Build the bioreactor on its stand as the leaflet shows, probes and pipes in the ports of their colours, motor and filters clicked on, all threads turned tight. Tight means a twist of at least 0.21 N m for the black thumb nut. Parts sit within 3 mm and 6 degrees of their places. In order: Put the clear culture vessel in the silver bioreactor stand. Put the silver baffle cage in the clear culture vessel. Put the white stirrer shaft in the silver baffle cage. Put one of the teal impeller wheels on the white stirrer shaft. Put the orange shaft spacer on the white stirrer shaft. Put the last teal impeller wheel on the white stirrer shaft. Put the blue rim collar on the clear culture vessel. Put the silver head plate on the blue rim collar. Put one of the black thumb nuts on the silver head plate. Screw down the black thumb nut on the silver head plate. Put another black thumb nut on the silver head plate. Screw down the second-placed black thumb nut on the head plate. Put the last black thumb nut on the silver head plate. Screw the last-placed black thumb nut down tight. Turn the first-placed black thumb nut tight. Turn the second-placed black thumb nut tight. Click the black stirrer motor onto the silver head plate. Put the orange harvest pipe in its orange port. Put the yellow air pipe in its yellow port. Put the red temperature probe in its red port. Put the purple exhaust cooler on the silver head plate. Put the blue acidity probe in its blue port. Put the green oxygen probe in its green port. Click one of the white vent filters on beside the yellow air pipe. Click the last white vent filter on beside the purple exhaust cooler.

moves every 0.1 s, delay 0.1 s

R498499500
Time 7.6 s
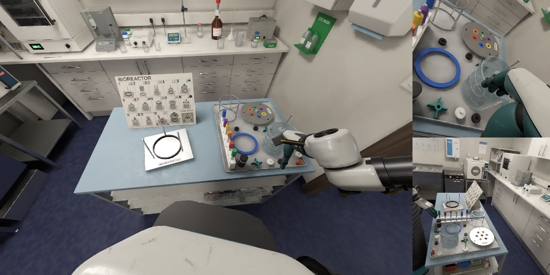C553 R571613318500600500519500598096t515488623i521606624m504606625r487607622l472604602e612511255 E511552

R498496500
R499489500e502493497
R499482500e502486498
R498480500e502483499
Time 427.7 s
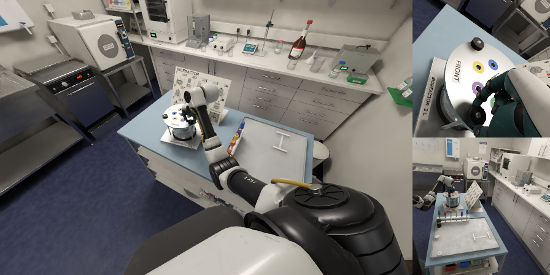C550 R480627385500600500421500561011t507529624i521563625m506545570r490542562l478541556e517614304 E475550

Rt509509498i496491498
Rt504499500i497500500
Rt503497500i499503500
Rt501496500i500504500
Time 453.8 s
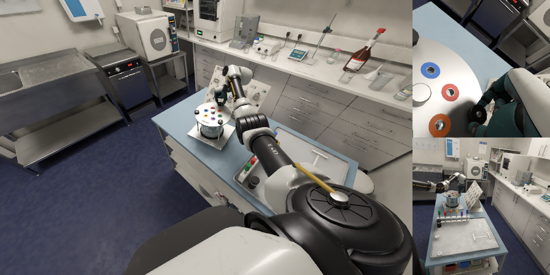C550 R522627424500600500430500571011t514529624i515565625m507544564r490541557l479540552e539586329 E475550

R500497498500520500500
R501497499500520500500
R501497499500520499500t510532486r500501499
R501497499501520499500
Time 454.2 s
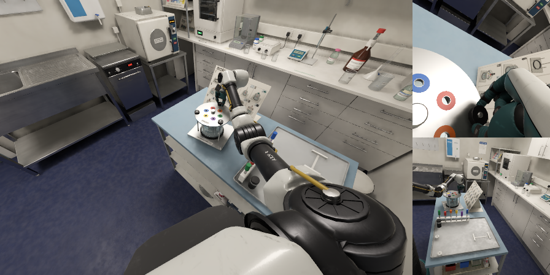C550 R522627424499600500452500588011t509529623i516565625m507545563r490542556l478541551e538594325 E475550

R501497499500521499500t513533486
R502497498500521499500
R502497498500520499500
R500497498500520499500
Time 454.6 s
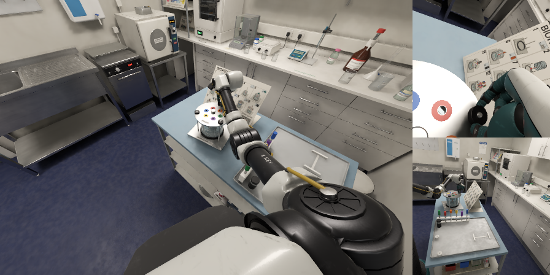C550 R522627424500600500478500598011t512528624i516564625m507545563r490543556l478541551e534597323 E475550

R500497497500520500500
R500497497500520500500
R500497498500520499500
R500497498500520499500
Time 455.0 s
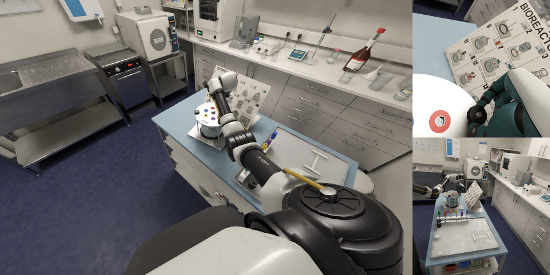C550 R522627424499600501506500600012t514528624i515564625m507545563r490543556l478541551e530598321 E475550

R500497497500520499500
R500497497500521500500t509535485i506467484
R500497498500520500500
R500497498500520500500
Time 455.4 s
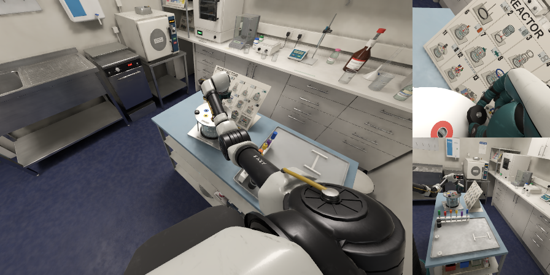C550 R522627424500600500533500594012t514528624i516564625m507545563r490543556l478541551e525596322 E475550

R499497498500520499500
R499497498500520499500
R499497498500520500500
R500497497500519500500
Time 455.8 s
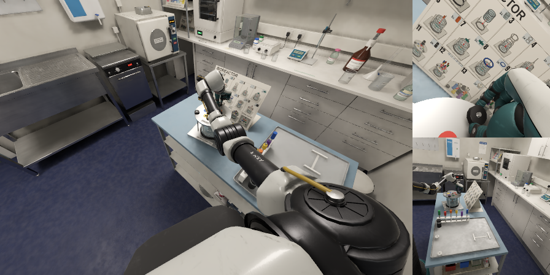C550 R522627424500600500558500582011t513528624i516564625m507545563r490543556l478541551e520591324 E475550

R500497497500513500500t511535485
hold
hold
hold
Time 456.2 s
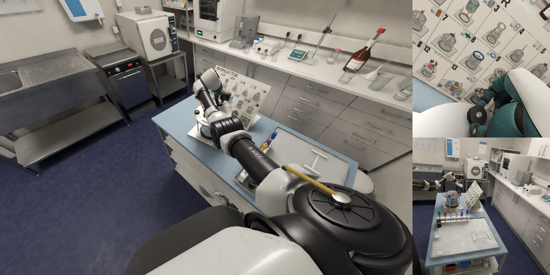C550 R522627424500600500571500570011t513528624i517564625m507545563r490543556l478541551e517586326 E475550

Rt507518495i502482494
Rt499500500i500499500
Rt500498500i500502500
Rt500496500i500504500
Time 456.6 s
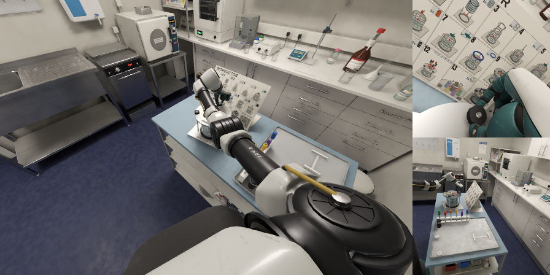C550 R522627424500600500571500570014t512526624i517565626m507545563r490543556l478541551e517586326 E475550

Rt502493500i500507500m500499503r500499502l500499501
Ri499508500m500499507r500497503l500498505
Rt502497500i499504500m499498507r500498506
Rm499500506r500499504
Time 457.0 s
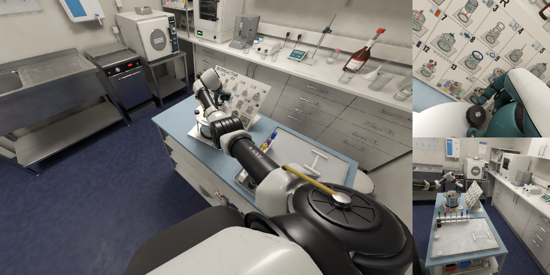C550 R522627424500600500571500570024t514520624i516574626m507544567r490540558l478540554e517586326 E475550

R499498499500492500500i499499500m499500505l501500502
R499498498500477500500r500500502l501500502
R501499498500465500500m500500502r500500502
R501499498500458500500r500500502l500500502
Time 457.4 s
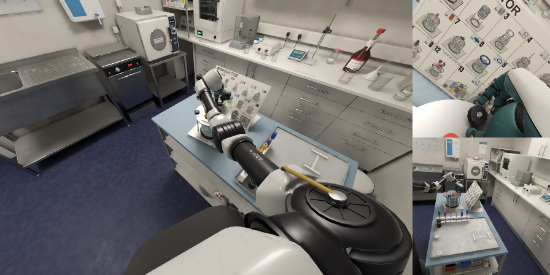C550 R522627424500600500556500583023t515520624i515573626m506543573r490540563l479539557e519589325 E475550

R500498498500454500500r500500502l500500502
R500497498500452500500r500500502
R500497499500452501500m500500501r500500502
R499498499500452501500
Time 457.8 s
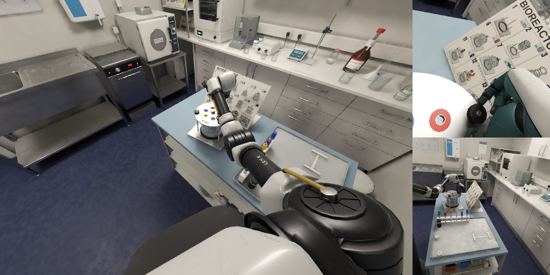C550 R522627424501600500495501600023t515520624i515573626m506543574r490540565l478539559e529598322 E475550

R499497499501454501500
R499497498501459501500
R500497498500464501500
R500498498499470501500
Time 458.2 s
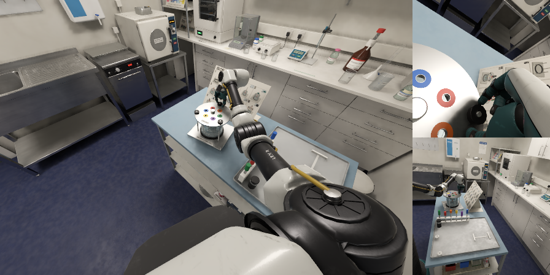C550 R522627424501600501439500579023t515520624i515573626m506543574r490540566l478539559e538592326 E475550

R499497498500482501500
R499497498500493500500
hold
hold
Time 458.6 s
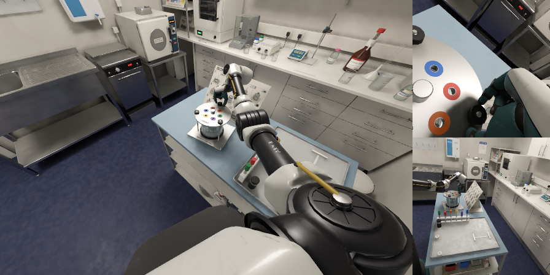C550 R522627424500600500423500564023t515520624i515573626m506543574r490540566l478539559e538582331 E475550

Ri500498500
Rt500504501i500495500
Ri500495500
Rt501504500i500494500
Rt500506500i500494500
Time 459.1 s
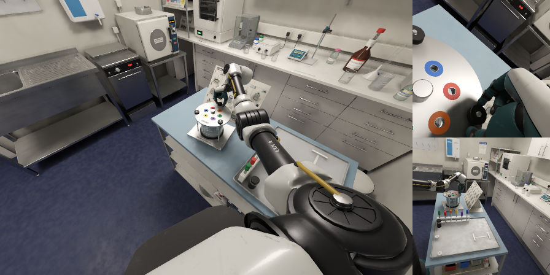C550 R522627424500600500423500564019t515523625i515570626m506543574r490540566l478539559e538581331 E475550

Rt500506500i500494500
Ri500499500
R500498497t501508498i501490497m500500499
Rt502522492i504476491m500500497r500500497l501500498
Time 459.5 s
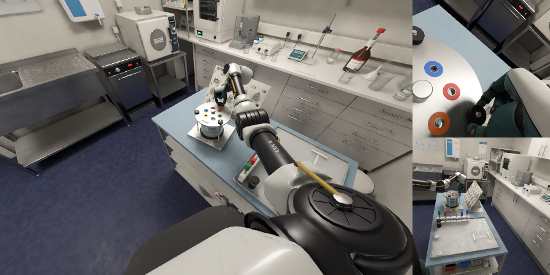C550 R522627424500600500423500564013t515527625i515567626m506543574r490540566l478539559e538582331 E475550

Rt504534485i507464483
Rt504536484i507463482m500500497r500500497l501500497
Ri507463482m500500497r500500497
Rm500500497l501500498
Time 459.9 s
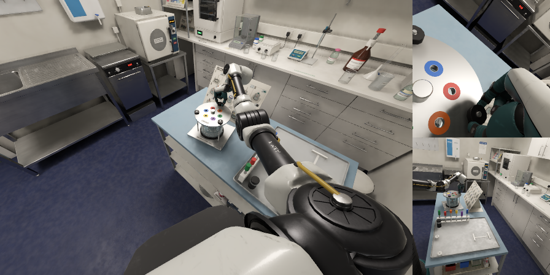C550 R522627424500600500423500564010t515529624i515565625m506543571r490540563l479539557e538582331 E475550

Rm500500497r500500497l500500498
Rm500500497l500500498
Rm500500497r500501497l500500498
R500497498500502500500
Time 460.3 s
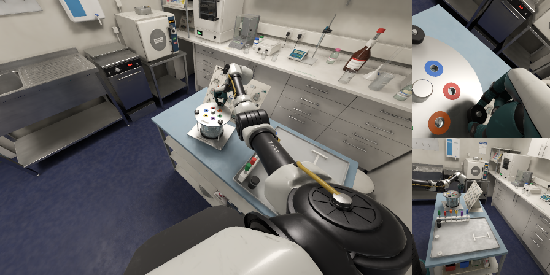C550 R522627424500600500423500564010t516529624i515565625m506543567r490540560l479539554e538582331 E475550

R500498498500508500500m500500497r500501498l500501498
R500498497501515500500
R500497497501519500500
R500497498500521500500m500501499r499501499l500501499
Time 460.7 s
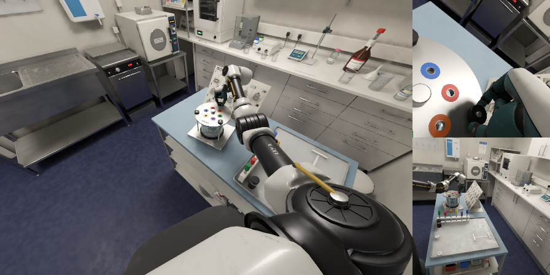C550 R522627424500600500430500572010t514529624i515565625m506543564r490541557l479540552e539587329 E475550

R500497499500521500500
R501497499500520500500
R501497499500520499500t512535484m500501500r500502499
R502497499500519499500
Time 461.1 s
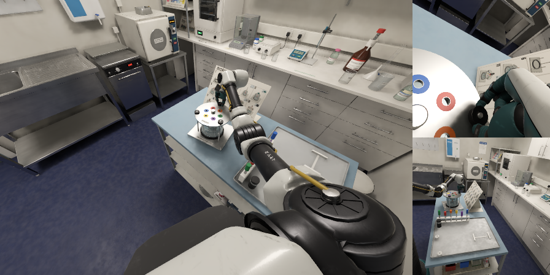C550 R521627424499600500453499588010t508529623i516564625m506544563r490542557l478541551e538594325 E475550

R502497499500515499500t516536484l500501500
R502497498500510499500
R502497498500508499500
R502497498500507499500t516537483
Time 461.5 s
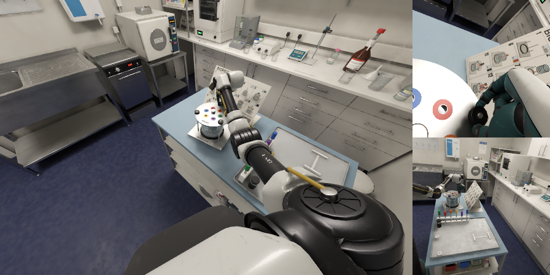C550 R522627424499600500472500596010t508529624i517564625m506545563r490543556l478542551e535597323 E475550

R502497498500507499500
R502497498500507499500
R501497498500507500500
R501497498500508500500
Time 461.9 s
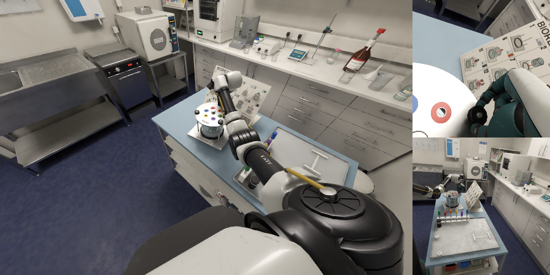C550 R522627424500600500481500598011t511529624i516564625m506545563r490543556l478542551e534598322 E475550

R501497497500508499500t515537483i506465483
R501497497500507499500
R501498498500507499500
R500498498500507500500
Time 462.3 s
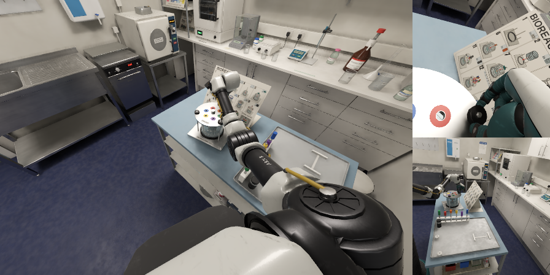C550 R522627424500600501490499600011t513529624i516564625m506545563r490543556l478542551e533598322 E475550

R500497497500507500500
R500498498500507500500
R500498498499507499500
R500497497499508499500
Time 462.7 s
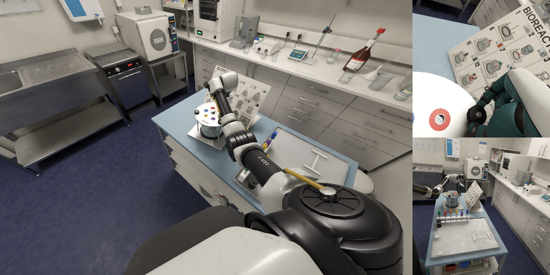C550 R522627424499600501499499600011t514528624i516564625m506545563r490543556l478542551e531599322 E475550

R500497498500508500500
R500498498500509500500
R500498497500513500500
R500497498500516499500
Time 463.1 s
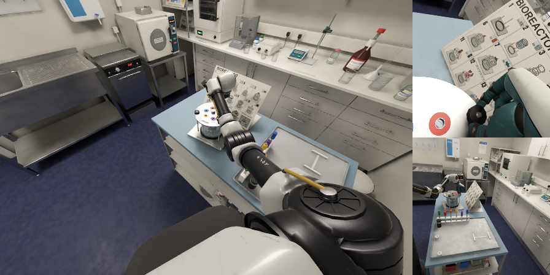C550 R522627424500600500509500600011t514528624i516564625m506545563r490543556l478542551e529598322 E475550

R500497498500514499500
R499497497500511500500
R500497498500509500500
R500498498500508500500
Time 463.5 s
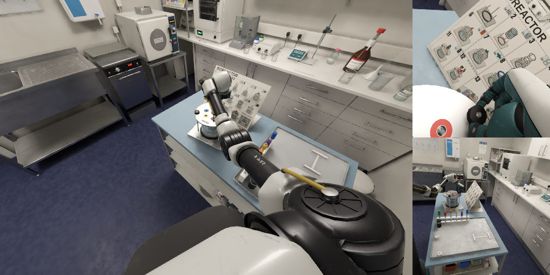C550 R522627424500600501527500596011t513529624i516564626m506545563r490543556l478542551e526597322 E475550

R500497497500507500500
R500497497500508500500t514537482i507466483
R500498498500499500500
hold
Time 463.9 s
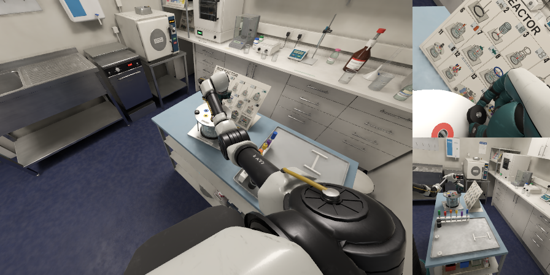C550 R522627424500600501536500593011t513528624i516564625m506545563r490543556l478542551e524596322 E475550

hold
hold
hold
Rt509527490i504475490
Rt503508498i501492498
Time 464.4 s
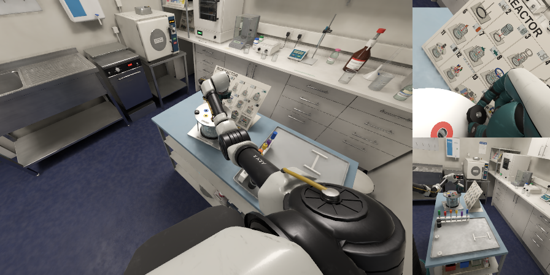C550 R522627424500600501532500595012t514528624i515564625m506545563r490543556l478542551e525597322 E475550

Rt500499500i500501500
Rt501497500i500503500
Rt501495500i500505500
Rt501492500i500509500m500501503r500500503l500500503
Rt500494500i500506500m500498507r500498506l501498505
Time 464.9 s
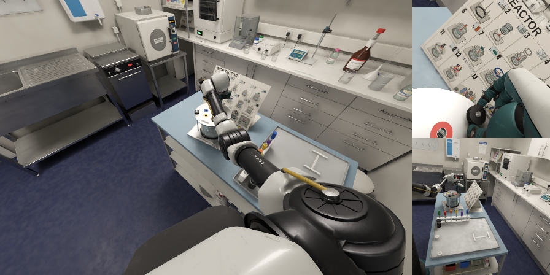C550 R522627424500600501532500595019t515524624i515569626m506545563r490543556l478542551e525596322 E475550

Rt500498500i500502500m500498507r500496505l501497506
Rm500499507r500498505l500499503
R499498499m500500505r500501503l500500502
Rm500500502r500501503l500500502
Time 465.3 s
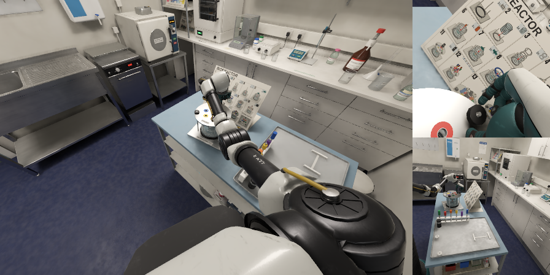C550 R522627424500600500533500595023t515520624i515573626m506543572r490540563l478540557e525596322 E475550

Rm500500501r500500502
Rm500500501
Rr500499501l501500501
hold
Rl501499501
hold
R500498499
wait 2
R500498498
Rt500499500i500501500
R500491498i500502500
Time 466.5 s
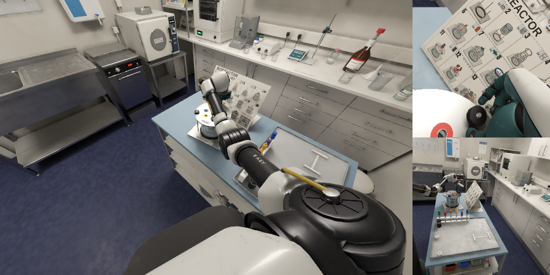C550 R522627424500600501533500595023t515520624i515573626m506543574r490540566l479539560e525596323 E475550

R499479498
R492471495500494500500t500499500
R482472488500483500500
R471479482500474500500
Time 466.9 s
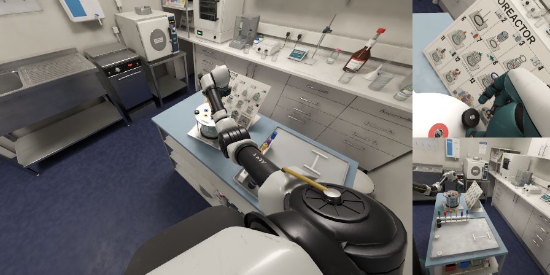C550 R520620423499600500527500596025t515519624i515575626m506543574r490540566l479539560e525595323 E475550

R464488478500468500500
R462495477500466500500
R463498478500466500500
R466498480500468500500
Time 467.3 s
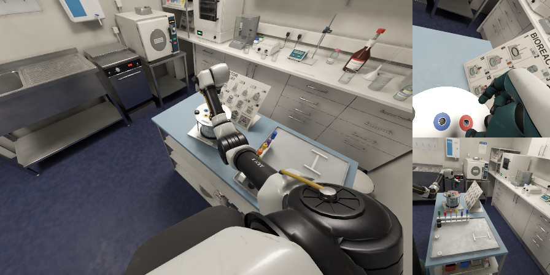C550 R506616415500600501484499599025t515519624i515575626m506543574r490540566l479539560e524600320 E475550

R468499481499470500500
R472500482499474500500
R474501484500476500500
R478506486500480500500
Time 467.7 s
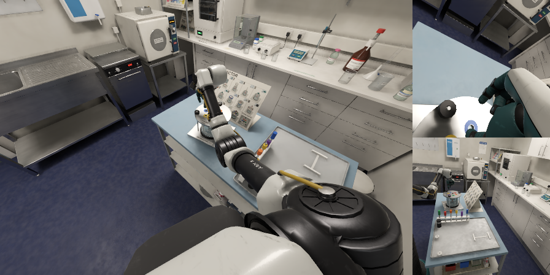C550 R494616408501600500446500584025t515519624i515575626m506543574r490540566l479539560e522601318 E475550

R482512489500484501500
R488517492500489501500
R495518496500495500500
R498516497
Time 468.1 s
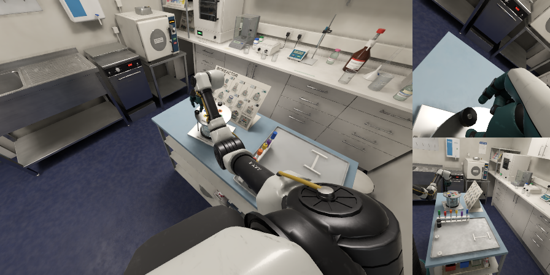C550 R488622405500600501430500572025t515519624i515575626m506543574r490540566l479539560e521603317 E475550

R499513498
R499507498
hold
R500499499
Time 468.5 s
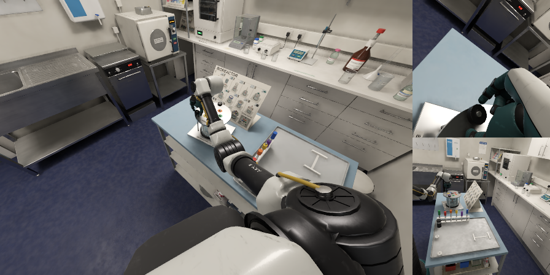C550 R488627405500600500430500572025t515519624i515575626m506543574r490540566l479539560e521605315 E475550

hold
hold
Rt500505500i500494500
hold
Ri500494500
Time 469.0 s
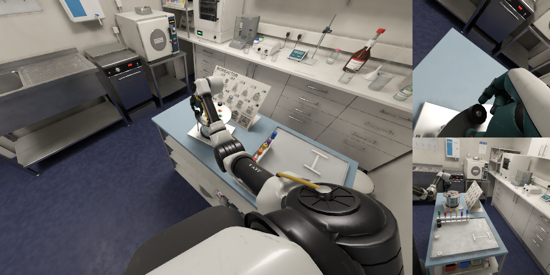C550 R488627405500600500430500572024t515520624i515574626m506543574r490540566l479539560e521605315 E475550

Rt500504500i500494500
Ri500494500
Rt500504500i500499499
Rt500504500i500499499
